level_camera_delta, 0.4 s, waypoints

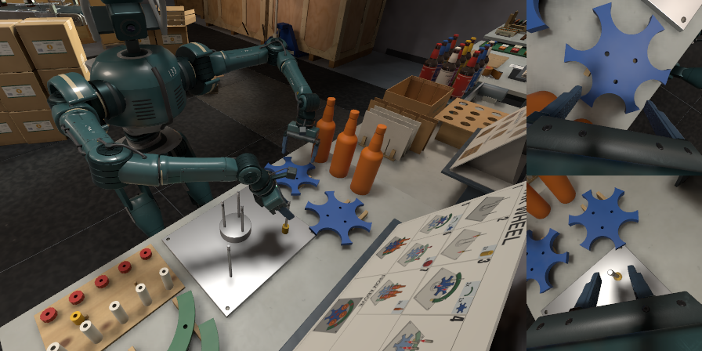R 90 608 557, 54 83 14, 25 0 -97, 48. L 161 646 879, -8 99 -15, -90 0 44, 110. Base. Camera 724, 2 65 76, 100 -3 0

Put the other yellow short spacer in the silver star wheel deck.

R435439464501497501500 L500500500 B500500500
